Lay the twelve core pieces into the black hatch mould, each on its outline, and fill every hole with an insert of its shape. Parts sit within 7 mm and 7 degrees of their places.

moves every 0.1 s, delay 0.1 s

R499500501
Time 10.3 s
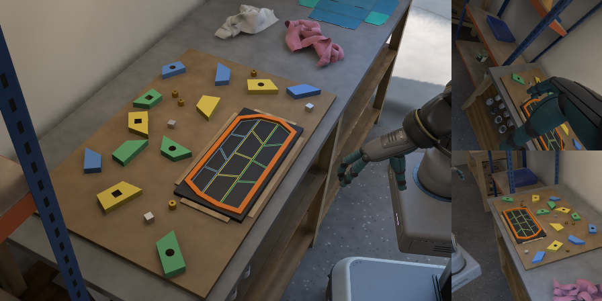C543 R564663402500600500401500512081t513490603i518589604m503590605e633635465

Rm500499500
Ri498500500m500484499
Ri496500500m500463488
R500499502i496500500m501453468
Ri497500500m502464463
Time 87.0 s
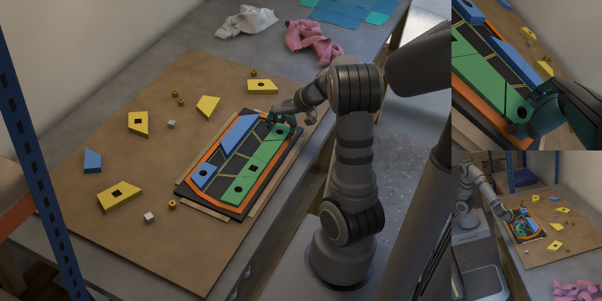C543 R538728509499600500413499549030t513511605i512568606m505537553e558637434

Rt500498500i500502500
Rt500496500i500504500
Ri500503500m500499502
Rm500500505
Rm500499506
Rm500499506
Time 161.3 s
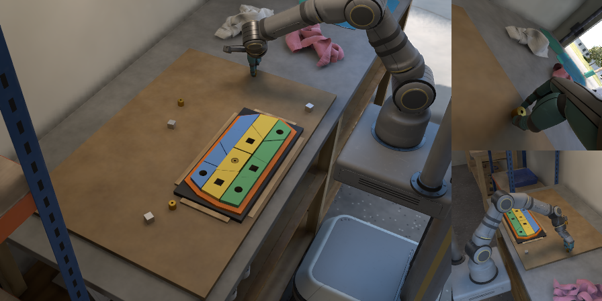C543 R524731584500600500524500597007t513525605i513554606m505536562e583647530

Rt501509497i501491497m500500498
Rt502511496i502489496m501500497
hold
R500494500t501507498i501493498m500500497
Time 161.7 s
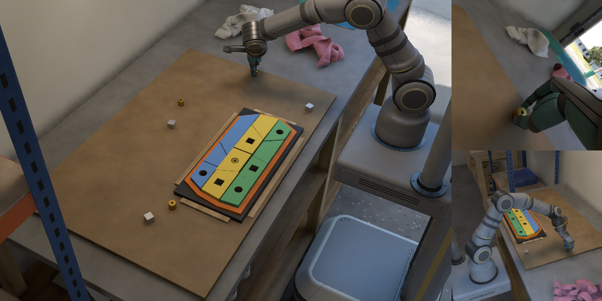C543 R524731584500600500524500597005t513526604i513552605m505536560e583647530

R500488500t500504499i500496499m500500497
R500479500
R501473500
R502469495499500500500m500501499
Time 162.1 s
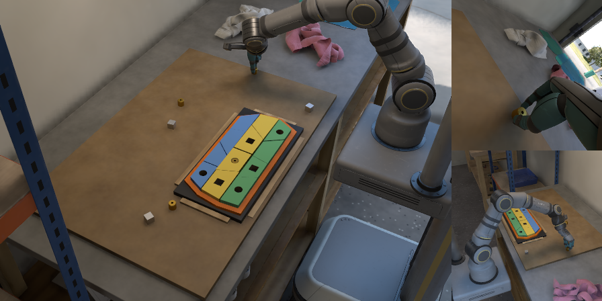C543 R524727584500600500524500597006t513526605i513553606m506536557e586646529

R503470488498499500500
R504477474498498499500
R507486462497496498500
R509494450497495497500
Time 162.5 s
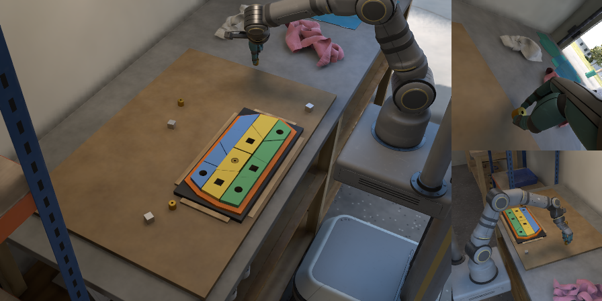C543 R525717579501600499522501597007t513526605i513553606m506537556e591642527

R510498442496494497500
R511499437496494497500t500505499
R511500435496494497500t500507498i501494498
R512500436496494497500i501493498m500500499
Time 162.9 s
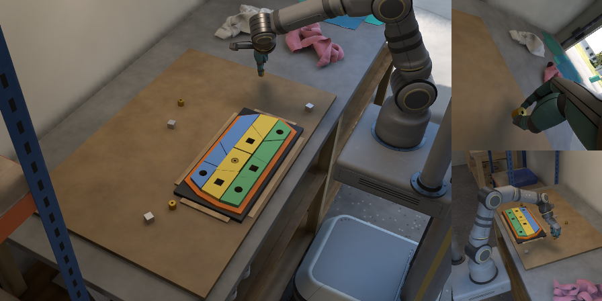C543 R528716558504600495516505599007t513526605i513553606m506537556e598639522

R511500436495493497500t501509498i501492498m500500498
R511500436495493496500t501509497i501491497
R511501436495493496500t501510497i502490497m500500498
R511503438496494496500
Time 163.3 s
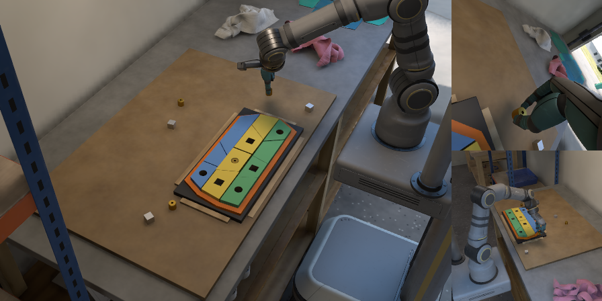C543 R532717535508599491508509599006t513526604i513552605m506537555e602637519

R510505441496494497500i501491497
R509505450497495497500i501490497m500500499
R507505460497496498500t501507498i501493498
R505504474498497498500t501504499i501496499m500500501
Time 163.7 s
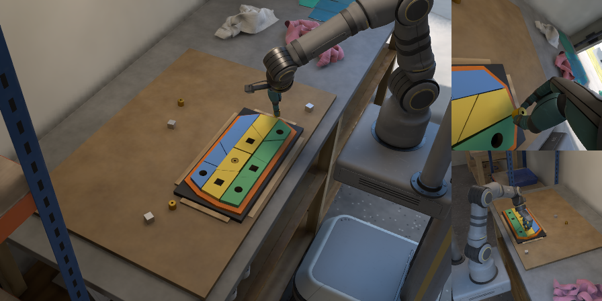C543 R536718515513598488501512599006t513526604i513552605m506537553e602637515

R503504485m500500502
R501502493
Rm500500502
hold
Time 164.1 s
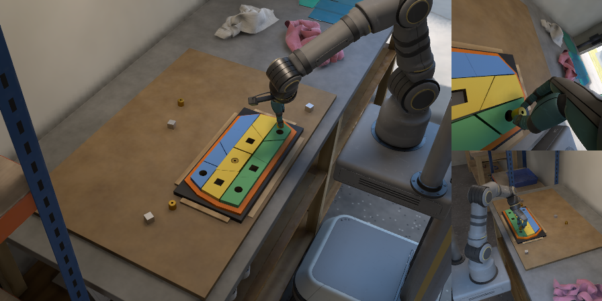C543 R537719509514598487499514599007t513526604i513553605m506537555e601638515

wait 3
R500499502
R500499503
hold
R500500502
